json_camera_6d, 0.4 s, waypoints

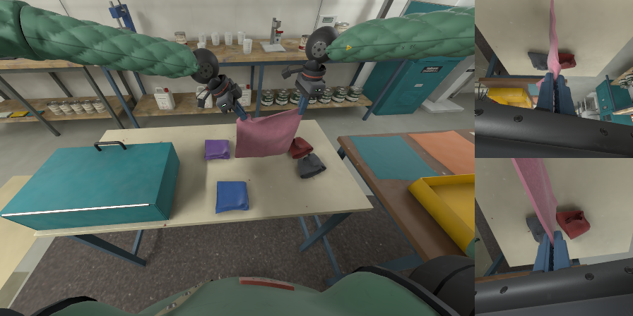R 238 -179 624, 0 66 75, -15 -74 66, 3. L 23 -155 604, 57 48 67, 5 -83 56, 4. Base. Head -5 48. Camera 626, 0 -67 -75
{"right": {"position": [0.238, -0.179, 0.624], "rotation": [-0.989, 0.107, -0.099, -0.146, -0.740, 0.657], "gripper": 0.003}, "left": {"position": [0.023, -0.155, 0.604], "rotation": [-0.823, 0.281, 0.493, 0.050, -0.829, 0.556], "gripper": 0.004}, "base": [0.000, 0.000, 0.000], "head": [-0.086, 0.838]}

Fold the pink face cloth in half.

{"right": {"position": [0.239, -0.160, 0.646], "rotation": [-0.988, 0.117, -0.096, -0.151, -0.717, 0.681], "gripper": 0.000}, "left": {"position": [0.023, -0.137, 0.627], "rotation": [-0.826, 0.277, 0.491, 0.069, -0.815, 0.575], "gripper": 0.000}, "base": [0.000, 0.000, 0.000], "head": [-0.086, 0.838]}
